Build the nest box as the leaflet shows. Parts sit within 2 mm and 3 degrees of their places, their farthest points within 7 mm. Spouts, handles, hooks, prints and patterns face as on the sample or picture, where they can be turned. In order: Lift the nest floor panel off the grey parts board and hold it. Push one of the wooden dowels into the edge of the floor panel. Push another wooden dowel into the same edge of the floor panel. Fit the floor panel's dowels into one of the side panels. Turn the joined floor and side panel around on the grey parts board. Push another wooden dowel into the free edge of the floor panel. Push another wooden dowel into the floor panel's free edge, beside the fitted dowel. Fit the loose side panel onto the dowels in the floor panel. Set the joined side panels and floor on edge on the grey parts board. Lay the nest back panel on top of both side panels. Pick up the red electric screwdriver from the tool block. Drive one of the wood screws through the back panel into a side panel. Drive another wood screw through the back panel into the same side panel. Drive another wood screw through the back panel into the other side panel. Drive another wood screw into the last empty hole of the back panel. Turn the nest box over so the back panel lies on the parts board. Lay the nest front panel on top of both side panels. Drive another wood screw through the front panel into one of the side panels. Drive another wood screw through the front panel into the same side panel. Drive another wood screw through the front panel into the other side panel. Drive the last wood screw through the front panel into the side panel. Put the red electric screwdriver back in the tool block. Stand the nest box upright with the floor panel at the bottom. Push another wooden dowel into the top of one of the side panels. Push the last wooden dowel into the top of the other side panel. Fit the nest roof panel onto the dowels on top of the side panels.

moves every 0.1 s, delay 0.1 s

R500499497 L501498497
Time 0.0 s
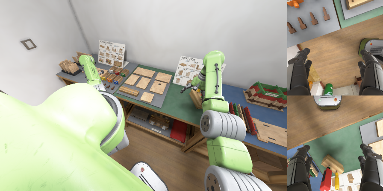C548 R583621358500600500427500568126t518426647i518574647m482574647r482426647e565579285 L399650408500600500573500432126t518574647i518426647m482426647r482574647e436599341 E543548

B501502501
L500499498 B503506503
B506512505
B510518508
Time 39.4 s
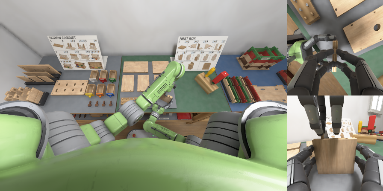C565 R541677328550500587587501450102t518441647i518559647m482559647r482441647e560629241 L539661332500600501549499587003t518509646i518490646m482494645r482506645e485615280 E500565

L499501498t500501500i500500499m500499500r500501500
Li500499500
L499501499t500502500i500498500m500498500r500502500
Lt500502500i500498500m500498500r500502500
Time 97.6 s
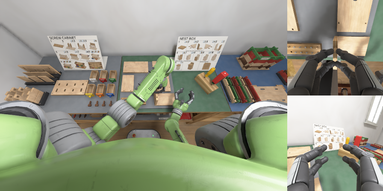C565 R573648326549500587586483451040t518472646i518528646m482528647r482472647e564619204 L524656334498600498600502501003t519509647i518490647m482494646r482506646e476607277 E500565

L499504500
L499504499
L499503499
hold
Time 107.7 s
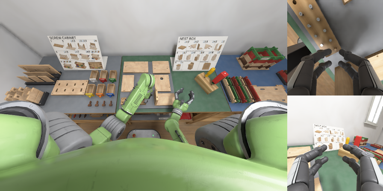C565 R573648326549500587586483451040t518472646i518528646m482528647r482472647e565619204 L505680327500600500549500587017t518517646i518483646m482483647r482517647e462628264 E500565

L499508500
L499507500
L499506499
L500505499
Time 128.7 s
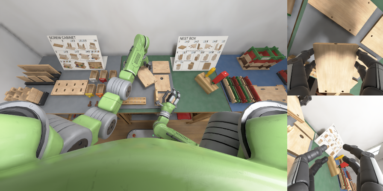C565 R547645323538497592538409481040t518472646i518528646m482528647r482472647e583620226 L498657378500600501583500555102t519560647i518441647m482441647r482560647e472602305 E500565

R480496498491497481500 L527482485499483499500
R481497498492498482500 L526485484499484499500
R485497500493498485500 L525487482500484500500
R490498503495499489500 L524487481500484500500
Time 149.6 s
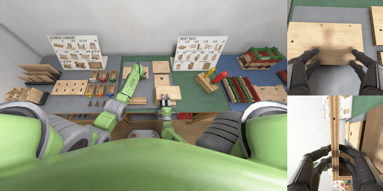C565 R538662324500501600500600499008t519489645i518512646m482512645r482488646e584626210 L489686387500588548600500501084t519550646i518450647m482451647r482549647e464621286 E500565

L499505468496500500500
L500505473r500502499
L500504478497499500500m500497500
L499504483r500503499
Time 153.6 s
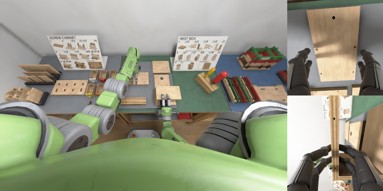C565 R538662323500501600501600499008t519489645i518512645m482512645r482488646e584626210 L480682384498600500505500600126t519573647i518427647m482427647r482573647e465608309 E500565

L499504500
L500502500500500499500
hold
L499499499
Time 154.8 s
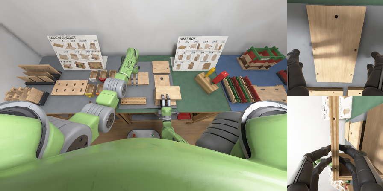C565 R538662323500501600500600499008t518489645i518512645m482512645r482488646e584626210 L480684384500600499499501600126t519597631i518403634m482403633r482597633e464608310 E500565

Li500497497
hold
Li500499499m500499499
hold
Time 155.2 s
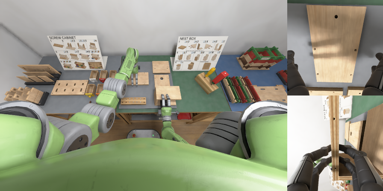C565 R538662323500501600500600499008t518489645i518512645m482512645r482488646e584626210 L480684384500600499499501600126t519600627i518398629m482398629r482602629e464608310 E500565

hold
L499503499t500498502i500502501m500502501r500499501
L499506499501500500500t500492507i500509505m500509505r500492505
L499509499t500488510i500513508m500513508r500487508
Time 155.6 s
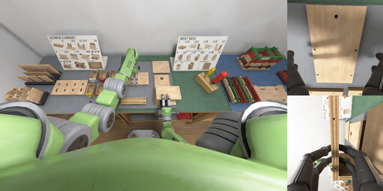C565 R538662323500501600500600499008t518489645i518512645m482512645r482488646e584626210 L480685384500600500499500600126t519599628i518399629m482399629r482602629e464608310 E500565

L500512498t500488509i500513508m500513508r500488507
L500511499t500495504i500505503m500505503r500491506
L499509499t500497503i500505503m500505503r500497502
L499506499t500498501i500506503m500506503r500494503
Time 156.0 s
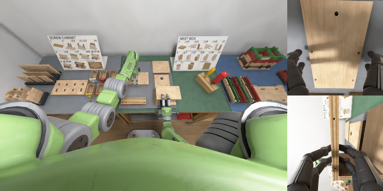C565 R538662323500501600500600499008t518489645i518512645m482512645r482488646e584626210 L480690384500600500499500600126t519588638i518411637m482411637r482588638e464609311 E500565

L499504498t500484507i500526511m500526511r500474510
L500502499t500497501i500502501m500502501r500496502
Lt500487505i500518506m500518506r500480507
Lt500508496i500489495m500489495r500510495
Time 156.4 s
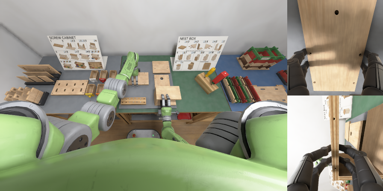C565 R538662324500501600500600499008t518489645i518512645m482512645r482488646e584626210 L480692384500600500499500600126t519579642i518422643m482422643r482578643e464609311 E500565

Lt500507497i500490496m500490496r500511495
Lt500510496i500488495m500488495r500513494
L499499499t500504499i500495498m500495498r500505498
Lt500501500i500499500m500500499
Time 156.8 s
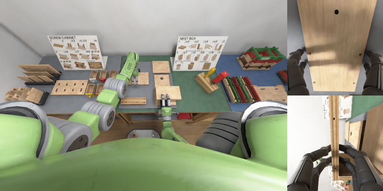C565 R538662323500501600500600499008t518489645i518512645m482512645r482488646e584626210 L480692384500600500499500600126t519586639i518413639m482413639r482588638e464609311 E500565

Li500501500m500501500r500498501
Lt500492505i500505503m500505503r500496503
Lt500493504i500508504r500493504
Li500506504r500494504
Lt500497502i500505503m500504503r500494504
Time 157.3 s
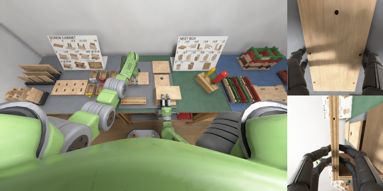C565 R538662323500501600500600499008t518489645i518512645m482512645r482488646e584626210 L480692384500600500499500600126t519581643i518418641m482417641r482583641e464609311 E500565

Li500504502m500504503r500495503
Lt500498501i500505503m500505503r500494503
Lt500497502m500506504r500493503
Lt500497502i500503502m500506503r500499501
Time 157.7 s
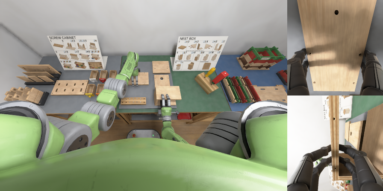C565 R538662323500501600500600499008t518489645i518512645m482512645r482488646e584626210 L480692384500600500499500600126t519578644i518422644m482421644r482578645e464610311 E500565

Lt500499500i500499499m500501500
Lt500485504i500526507m500527507r500473507
Lt500466506i500555506m500554506r500444506
Lt500451504i500576498m500576498r500422497
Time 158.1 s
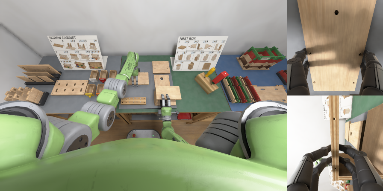C565 R538662324500501600500600499008t518489645i518512645m482512645r482488646e584626210 L480692384500600500499500600126t519576645i518424645m482424645r482576646e464609311 E500565

Lt500452504i500576498m500576498
hold
hold
hold
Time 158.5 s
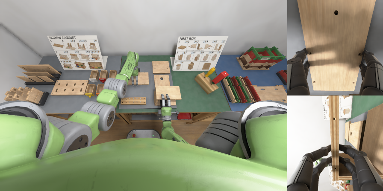C565 R538662324500501600500600499008t518489645i518512645m482512645r482488646e584626210 L480691384500600500499500600126t519574646i518425645m482425645r482574646e464609311 E500565

hold
hold
hold
hold
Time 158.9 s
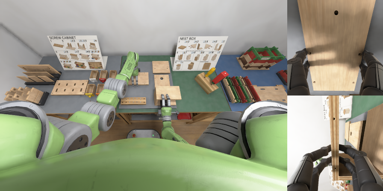C565 R538662324500501600500600499008t518489645i518512645m482512645r482488646e584626210 L480691384500600501499499600126t519574646i518425645m482425645r482574646e464609311 E500565

L500499499
L499496499
L499487499
Re499501500 L499476500e499493497
Re499502500 L498465500e499490496
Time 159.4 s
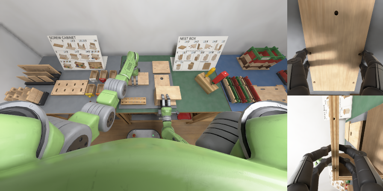C565 R538662323500501600500600499008t518489645i518512645m482512645r482488646e584626210 L480690384500600500499500600126t519574646i518425645m482425645r482574646e464610310 E500565

Re499502500 L497457499500501500500e498488496
Re499502500 L493451498500502500500e496486496
Re499502500 L489449497500504500500e495484497
Re501501500 L482453497500507500500e492483497
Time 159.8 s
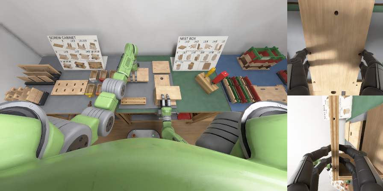C565 R538662323500501600500600499008t518489645i518512645m482512645r482488646e584627209 L478673384500600501500499600126t519574646i518425645m482425645r482574646e463605307 E500565

R499499499e500501500 L474456497500510500500e489481498
R497494500498499498500e497499495 L466462496499514500500
R494486503497497496500e495496489 L461467496499518500500
R490474506494495493500e490492485 L458472495499521501500
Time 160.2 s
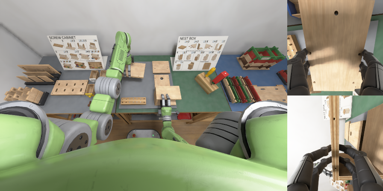C565 R538661324499502600501600498008t518489645i518512645m482512646r482489646e584627209 L468654382500600501515499599126t519574646i518425645m482425645r482574646e458598305 E500565

R487465508492493491500 L459477494500522501500
R484461509492492490500e489496489 L464484493500521500500e485494496
R483461509491491490500e494502497 L470490491500520500500e487500497
R484465510491491490500 L475493492500518501500
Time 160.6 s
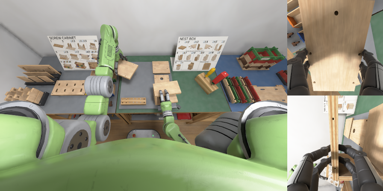C565 R533649327491514599514598487008t518488645i518512645m482512645r482489646e580624202 L452646380501600501546499589126t519574646i518425645m482425645r482574646e451593303 E500565

R486472511492491490500 L479495492500517501500
R486479511492491490500 L480497491499516500500
R482485511490490489500 L479496490500518500500i500576497m500576497r500426497
R479489513488488487500 L476496489500521500500
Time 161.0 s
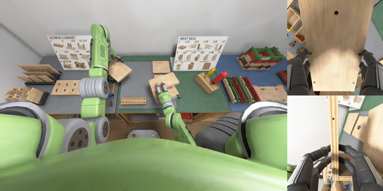C565 R526638332483530594530593476008t518488645i518512645m482512645r482489646e571625204 L442644377500600500568500573126t519574646i518425645m482425645r482574646e447592300 E500565

R477492514487487486500 L474496488500522500500
R477495514487487485500 L474496488500522500500
R478498514487488485500 L476496490500520501500e491509497
R478499515487488486500 L479497491500518501500
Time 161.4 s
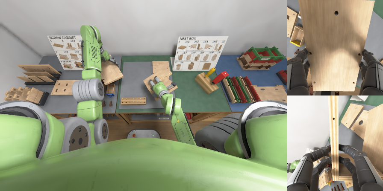C565 R516635339475551582552579467008t518488645i518512645m482512645r482489646e562629221 L431643372501600501588499547126t519574646i518425645m482425645r482574646e443590296 E500565

R478501515487488486500 L485498493500513500500
R479503515487488485500 L491497494500508500500
R479506514486488485500 L496497496500504500500
R478508514486488486500
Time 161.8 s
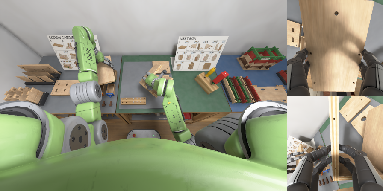C565 R506637345475572565573558464008t518488645i518512645m482512645r482489646e552628243 L424642370501600501596499528126t519574646i518425645m482425645r482574646e440592295 E500565

R478511514487488486500
R478513515487488486500
R479516515487489486500
R478518515487488486500
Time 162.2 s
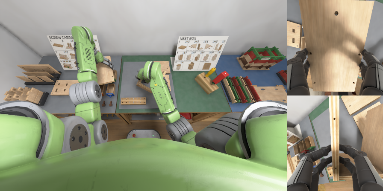C565 R496643352482588544589534469008t518489645i518512645m482512645r482489646e541621263 L424642369501600500596499527126t519574646i518425645m482425645r482574646e440592294 E500565

R478520515487488486500
R478520515487488486500t501533479
R478519515487488486500
R478518515488489486500
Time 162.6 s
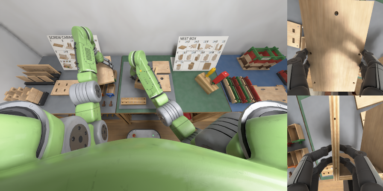C565 R487653359495597522598509482008t518488645i518512645m482512646r482489645e529612281 L424642369501600500596499527126t519574646i518425645m482425645r482574646e440592294 E500565

R479516513489490487500
R483513511491491489500
R488508508493493492500
R493504504496495495500 L502497498
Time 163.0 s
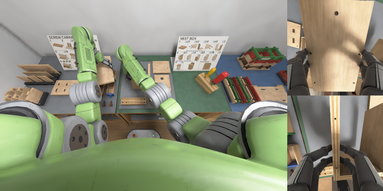C565 R478661364512599504599488498008t519489645i518512645m482512646r482489645e515600297 L424642369501600500596499527126t519574646i518425645m482425645r482574646e441592294 E500565

R498501501499498497500
hold
R502498498501500499500
hold
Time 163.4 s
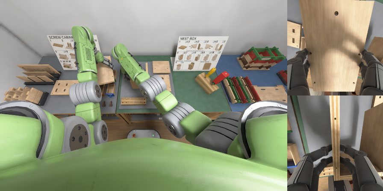C565 R476663366516599500599484502008t519489645i518512645m482512646r482489645e511596302 L424642369501600500596499527126t519574646i518425645m482425645r482574646e441592294 E500565

hold
hold
Lt499452504i501576497m501576497r501426497
L502497497i501576497m501576497r501426497
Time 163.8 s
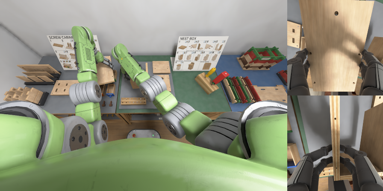C565 R476663366516599501599484503008t519489645i518512645m482512646r482489645e511596302 L424642369501600500596499527126t519574646i518425645m482425645r482574646e441592294 E500565

Li501576497m501576497r501426497
L503497497i501576497m501576497r501426497
Li501576497m501576497r501426497
Li501576497m501576497r501426497
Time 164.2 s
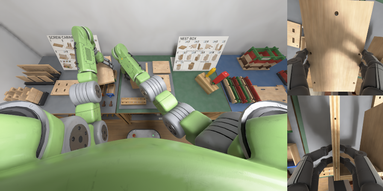C565 R476663366516599501599484502008t519489645i518512645m482512646r482489645e511596302 L424642369501600500596499527126t519574646i518425645m482425645r482574646e441592294 E500565

Li501576497m501576497r501426497
R501498498 Li501576497m501576497r501426497
R502500498500500501500 Li501576497m501576497r501426497
R502503498501500503500 Li501576497m501576497r501426497
R503508497501501506500 Li501576497m501576497r501426497
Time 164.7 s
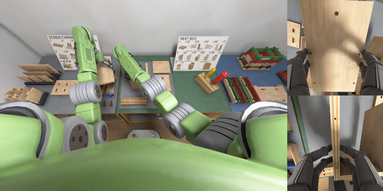C565 R476664366514599501599486503008t519489645i518512645m482512646r482489645e511596302 L424642369501600500596499527126t519574646i518425645m482425645r482574646e441592294 E500565

R503510497501501507500 Li501576497m501576497r501427497
R503511497501501506500 Li501576497m501576497r502426497
R502510498501500504500 Li502576497m502576497r502426497
R502508498501500502500 Lt498452504i502576497m502576497r502426497
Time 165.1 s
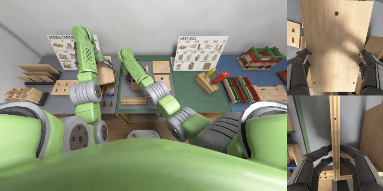C565 R476669366504600502600496501008t519489645i518512646m482512646r482489645e515603299 L424642369501600500596499527126t519574646i518425645m482425645r482574646e441592294 E500565

R501507498 Li502576497m502576497r502427497
R501505499i500451455m500451458r500548461 Li502576497m502576497r502427497
R501503498 Li502576496m502575497r502427497
R502501498 Li502575496m502575497r502426497
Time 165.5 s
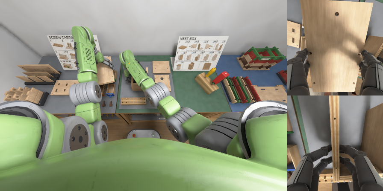C565 R476673366503600502600497501008t519489645i518512645m482512646r482489645e517605299 L424642369501600500596499527126t518574646i518426646m482425645r482574646e441592294 E500565

R502501498 Li502575496m502575497r502426497
R502500498500500500500 Li502575496m502575497r502427497
Li501575496m501575497r501427497
Li501575496m501575497r501427497
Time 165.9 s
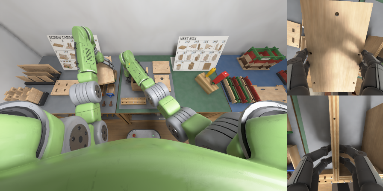C565 R476674366503600502600497501008t519488645i518512645m482512646r482489645e516605299 L424642369501600500596499527126t518575646i518426646m482425645r482574646e441592294 E500565

Li501575496m501575497r501427497
Li501575497m501575497r501426497
Li501575496m501575497r501426497
Li501575496m501575497r501427497
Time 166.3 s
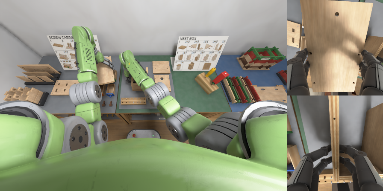C565 R476674366503600502600497501008t519489645i518512645m482512646r482489645e516605299 L424642369501600500596499527126t518575646i518426646m482425645r482574646e441592294 E500565

Lt500452504i501575496m501575497r501427497
Li501575497m501575497r501427497
R501498499 Li501575497m501575497r501426497
Li501575497m501575497r501427498
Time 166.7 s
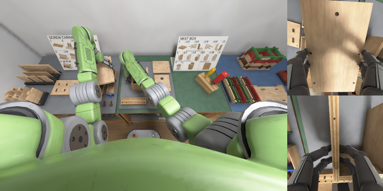C565 R476674366503600502600497501008t519488645i518512645m482512646r482489645e516605299 L424642369501600500596499527126t519575646i518426646m482425645r482574646e441592294 E500565

Li501575497m501575497r501427498
Li501575497m501575497r501427498
R501499498t500526485i500459469m500460471r500539473 Li501575497m501575497r501426497
Rt500509496i500483492m500484493r500515493
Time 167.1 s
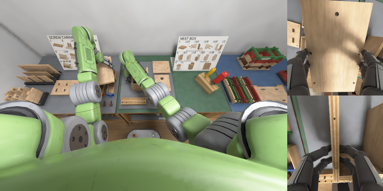C565 R476674366503600502600497501008t519488645i518512645m482512646r482489645e516605299 L424642369501600500596499527126t519575646i518426646m482425645r482574646e441592294 E500565

Rt500499500i500500501m500500501r500500501 Li501575497m501575497r501427498
Rt500499500i500501500m500501500r500499500 Li501575497m501575497r501427498
Rt500499500i500501500m500501500r500499500 Li501575497m501575497r501427498
Rt500498499i500501499m500501499r500499499 Li501575497m501575497r501426497
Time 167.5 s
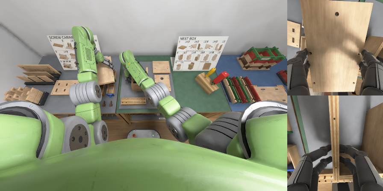C565 R476673366503600502600497501013t519486646i518515647m482515647r482486646e516605299 L424642369501600500596499527126t519575646i518426646m482425645r482575646e441592294 E500565

Rt500494500i500505500m500505500r500494500
Rt500487501i500513500m500513500r500486500 Li501575497m501575497r501427498
Rt500483501i500518500m500518500r500481500 Li501575497m501575497r501427498
Rt500482501i500519500m500519500r500481500 Li501575497m501575497r501427498
